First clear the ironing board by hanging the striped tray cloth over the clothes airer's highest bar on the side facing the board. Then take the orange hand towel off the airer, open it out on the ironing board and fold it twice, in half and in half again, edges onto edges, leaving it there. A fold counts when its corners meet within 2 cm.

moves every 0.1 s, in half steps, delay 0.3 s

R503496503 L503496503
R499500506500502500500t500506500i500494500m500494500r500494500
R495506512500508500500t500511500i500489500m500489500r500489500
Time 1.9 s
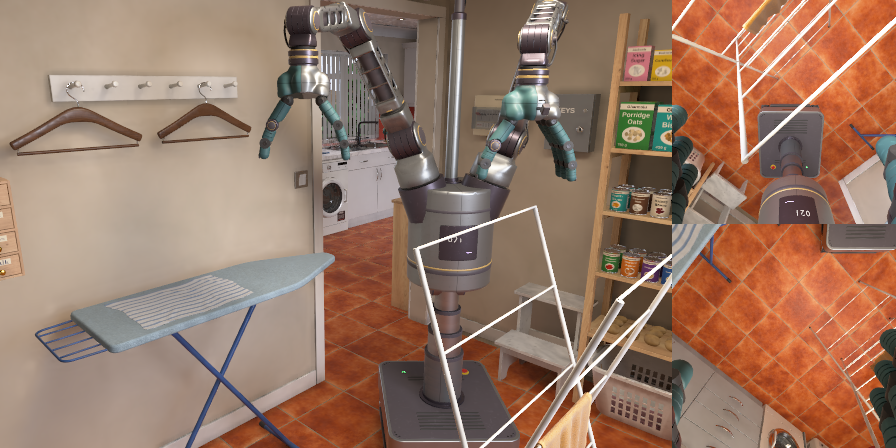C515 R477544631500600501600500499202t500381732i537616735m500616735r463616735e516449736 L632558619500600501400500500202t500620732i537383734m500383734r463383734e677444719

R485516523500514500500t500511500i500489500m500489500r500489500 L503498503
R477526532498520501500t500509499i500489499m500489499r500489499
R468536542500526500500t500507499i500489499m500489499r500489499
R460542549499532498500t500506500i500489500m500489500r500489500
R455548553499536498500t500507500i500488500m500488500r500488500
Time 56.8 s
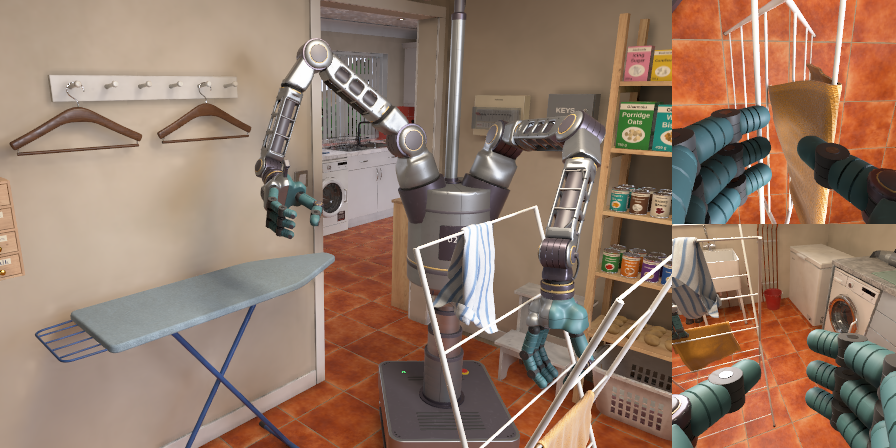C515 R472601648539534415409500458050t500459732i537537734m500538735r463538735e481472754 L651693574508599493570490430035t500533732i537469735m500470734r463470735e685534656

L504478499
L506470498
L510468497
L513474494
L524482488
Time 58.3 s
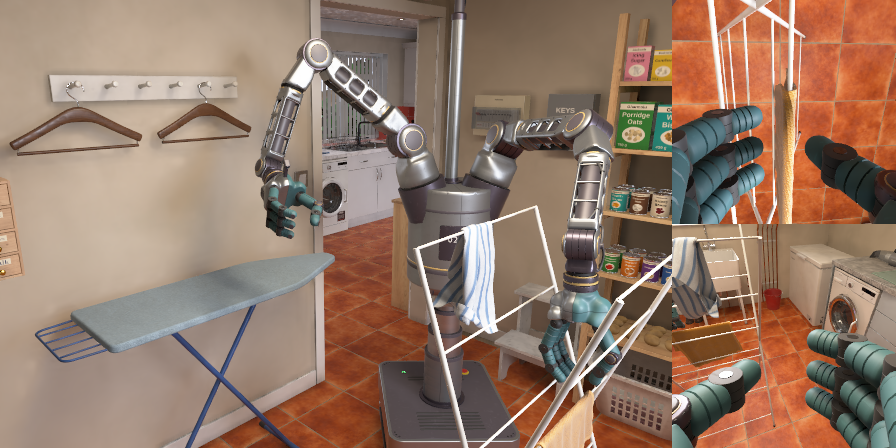C515 R472601648539534415409500458050t500459732i537537734m500538735r463538735e481472754 L662685567507599493570490430046t500538732i537464735m500464734r463464735e692533657

hold
hold
hold
hold
hold
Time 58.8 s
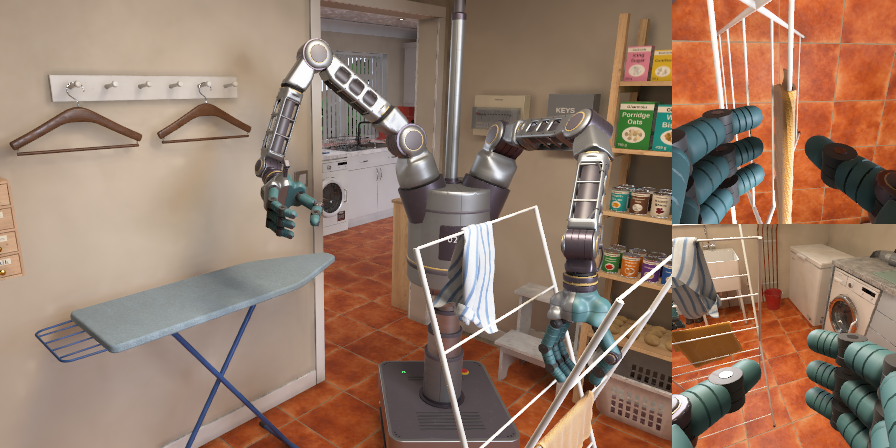C515 R472601648539534415409500458050t500459732i537537734m500538735r463538735e481472754 L662685567507599492570490430046t500538732i537464735m500464734r463464735e691532657

hold
hold
hold
L506506501t500498500i500502500m500501500r500502500
L507518499t500495500i500505500m500505500r500505500
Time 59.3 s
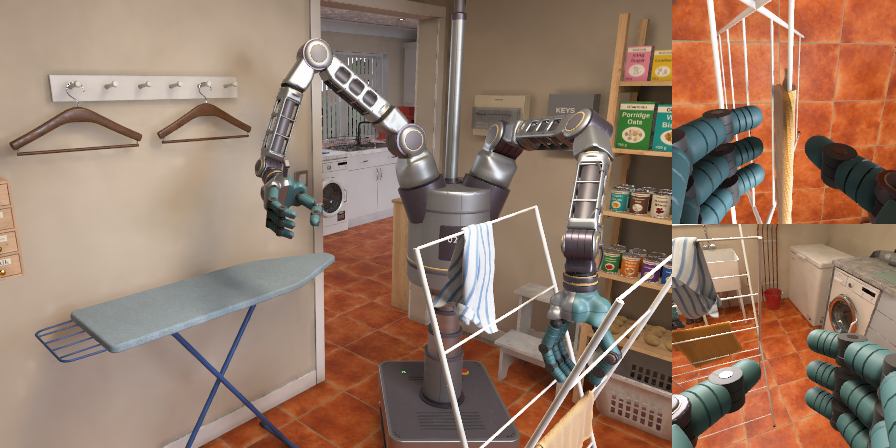C515 R472601648539534415409500458050t500459732i537537734m500538735r463538735e481472754 L662685567507599492570489430046t500538732i537464735m500464734r463464735e691532657

L512530498t500495500r500505500
L512536498t500499500i500501500m500501500r500501500
L513538497t500495498i500503499m500502499r500503499
L510536500t500499500i500501500m500502500r500501500
L507528499t500497500i500502500r500502500
L504526502t500495499i500503500m500503500r500503500
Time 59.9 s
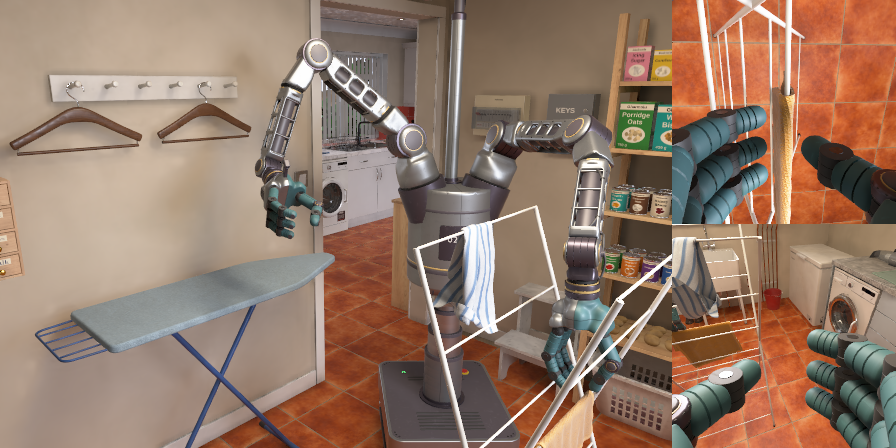C515 R472601648539534415409500458050t500459732i537537734m500538735r463538735e481472754 L664692566507600493570490429038t500534732i537468735m500468734r463468735e691540656

L504524499t500501500i500500501m500500501r500500501
L504524502i500499500m500499500r500499500
L504522502t500503501m500499500
L503518500
hold
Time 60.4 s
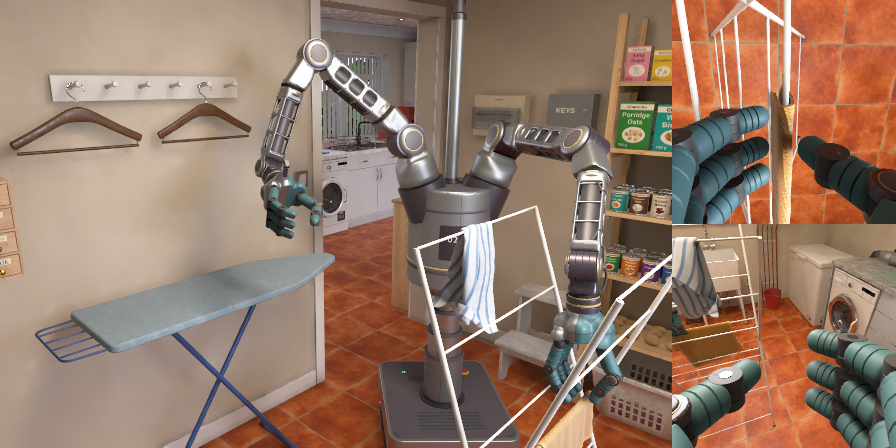C515 R472601648539534415409500458050t500459732i537537734m500538735r463538735e481472754 L665701566507599493570490429032t500531731i537471735m500470735r463471735e690547656

hold
hold
L503496503
Lt500498500i500502500m500503500r500502500
Lt500495500i500505500m500505500r500505500
